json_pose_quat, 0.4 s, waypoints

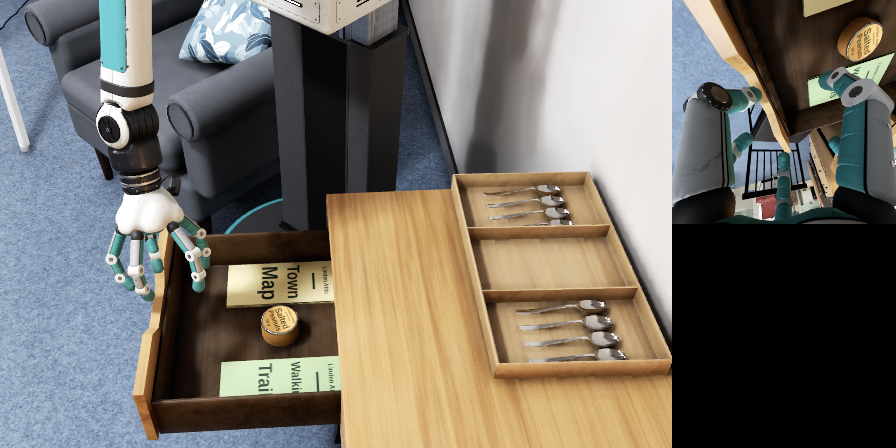R 558 214 159, 20 34 -92, 37 84 39, 102, tips 0 -54 147, 69 -22 147, 42 58 147, -30 42 146, -49 -16 147. Camera 957 932 1008, -54 -48 -69, -66 75 0
{"arm": {"position": [0.558, 0.214, 0.159], "rotation": [0.065, 0.206, 0.957, 0.191], "gripper": 0.102, "thumb": [0.000, -0.054, 0.147], "index": [0.069, -0.022, 0.147], "middle": [0.042, 0.058, 0.147], "ring": [-0.030, 0.042, 0.146], "little": [-0.049, -0.016, 0.147]}}

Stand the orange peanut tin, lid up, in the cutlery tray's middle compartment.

{"arm": {"position": [0.491, 0.277, 0.159], "rotation": [0.019, 0.179, 0.968, 0.174], "gripper": 0.096, "thumb": [0.000, -0.051, 0.146], "index": [0.063, -0.020, 0.147], "middle": [0.038, 0.052, 0.147], "ring": [-0.030, 0.041, 0.146], "little": [-0.049, -0.015, 0.146]}}
